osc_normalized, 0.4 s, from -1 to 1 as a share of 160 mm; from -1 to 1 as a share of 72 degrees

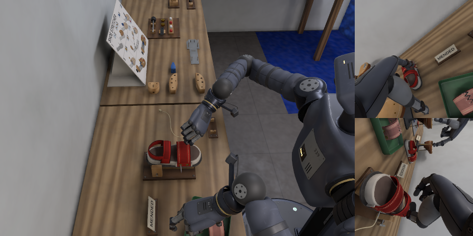R 520 -116 156, 71 3 -70, 6 99 10, 7, tips 18 31 106, 18 63 108, 7 44 74, -10 40 66, -21 39 60. L 484 231 213, 0 0 -100, -100 -5 0, 96, tips 15 12 123, 24 -105 125, 6 -106 125, -10 -40 66, -22 -39 60. Base. Camera 525 586 986, 2 -69 -72, -100 -2 0

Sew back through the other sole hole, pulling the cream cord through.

[-0.009, 0.253, -0.056, -0.351, -0.018, 0.350, 0.86, 0.000, 0.000, 0.000, 0.000, 0.000, 0.000, 0.000, 0.000, 0.000, 0.000, 0.000, 0.000, 0.000, 0.000, 0.000, 0.000, 0.000, 0.000, 0.000, 0.000, 0.000, -1.00, 0.000, 0.000, 0.000, 0.000, 0.000, 0.000, 0.000, 0.000, 0.000, 0.000, 0.000, 0.000, 0.000, 0.000, 0.000, 0.000, 0.000, 0.000]
